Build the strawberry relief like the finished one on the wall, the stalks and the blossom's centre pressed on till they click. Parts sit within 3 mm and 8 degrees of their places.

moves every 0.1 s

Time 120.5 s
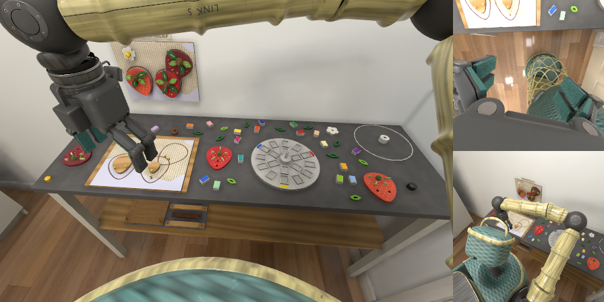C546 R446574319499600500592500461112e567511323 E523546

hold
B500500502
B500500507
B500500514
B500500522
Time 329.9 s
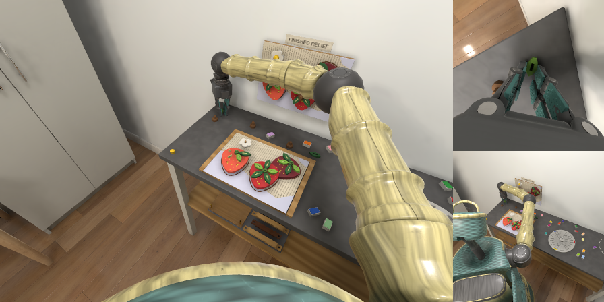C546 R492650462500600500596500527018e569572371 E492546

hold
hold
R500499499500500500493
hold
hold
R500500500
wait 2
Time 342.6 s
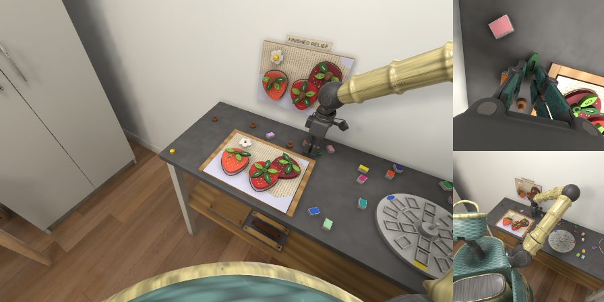C546 R581645395500600500445500417020e636513317 E492546

R491470498500496500500
R482473497500492499500
R466481496499486499500e484488507
R450489495499479500500e477491517
R439496494500474500500e472494523
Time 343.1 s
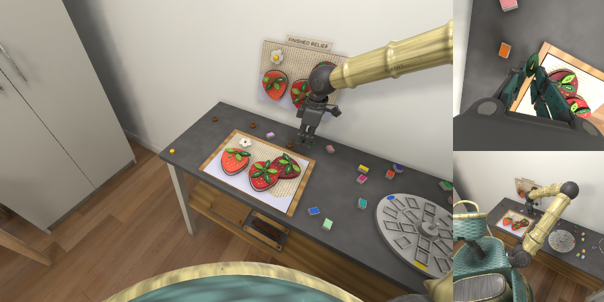C546 R569633393500600500459500409020e631507318 E492546

R435498493500472501500e469496526
R434500492500472501500
R433500491500471501500
R433500492500471501500
R433500492500472501500
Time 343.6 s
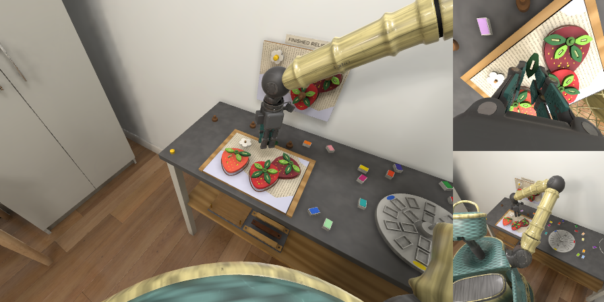C546 R530633389501600500517500401020e611506333 E492546

R436501493500473501500
R440503493500474501500e460505525
R450506494500478501500e465506521
R462509496500484501500e473508517
R478507498500491501500e484507510
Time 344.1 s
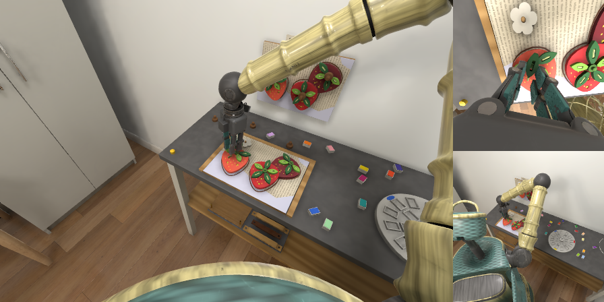C546 R501635385501600500557500418020e592509346 E492546

R490504499500496501500
R497502499500498500500
hold
R500500500500500500500
hold
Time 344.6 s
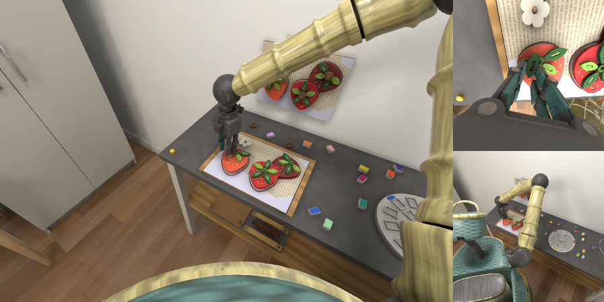C546 R499636385500600500560500420020e590510347 E492546

hold
hold
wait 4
R501500500
hold
hold
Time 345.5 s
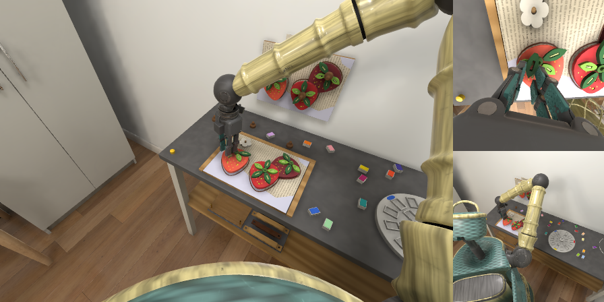C546 R499636385500600500560500420020e590510347 E492546

hold
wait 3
R496500494
R493500487
R492501485
R492501486
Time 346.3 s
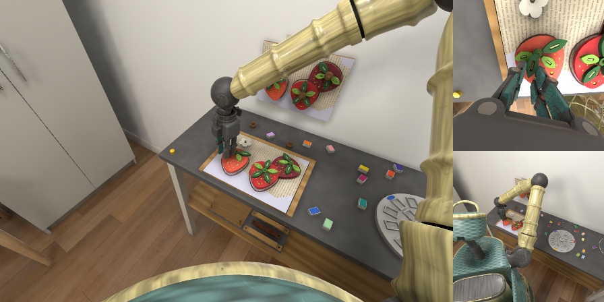C546 R497636382500600500560500420020e588508347 E492546

R495505492
R498508497
R500508500
R500506500
R500504500
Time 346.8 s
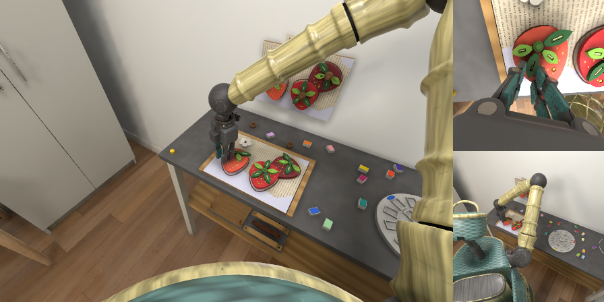C546 R495640379500600500560500420020e586509348 E492546

R500504500
R500504500
R500504500
hold
hold
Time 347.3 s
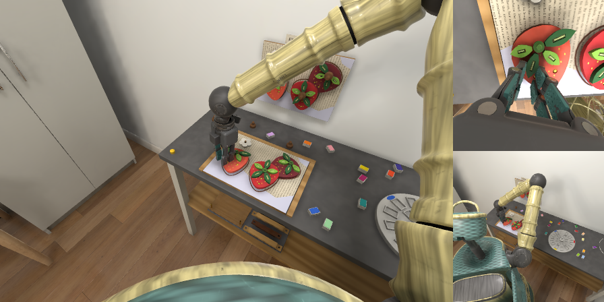C546 R496642379500600500560500420020e586510349 E492546

hold
R500500500500500500510
R500500500500500500505
hold
hold
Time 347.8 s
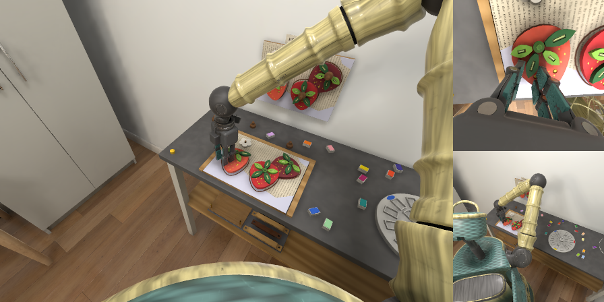C546 R496642379500600500560500420025e586510349 E492546

R499497500
R499492500
R500486500
R500481499
R504483501500500500511
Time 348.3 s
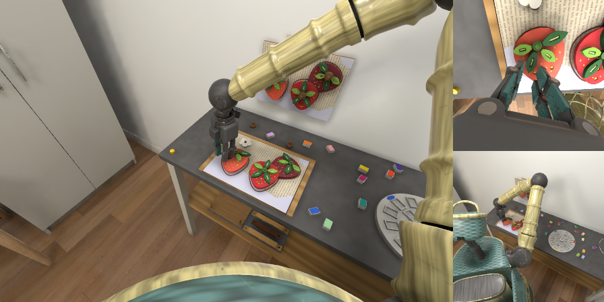C546 R496635379500600500560500420025e588508346 E492546

R511489504
R525495510500499500500e522500492
R542498517500498500500e535505489
R555500522500498500500e546510485
R563501524500497500500e550514482
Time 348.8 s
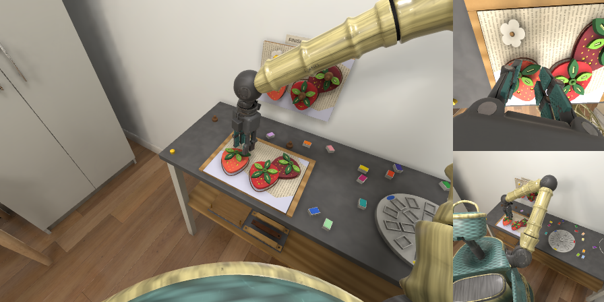C546 R516634387499600500562500422036e603510341 E492546

R565500525500497500500e549515480
R565499526500497499500
R564500526500497499500
R562502524500497499500
R555505521500498499500
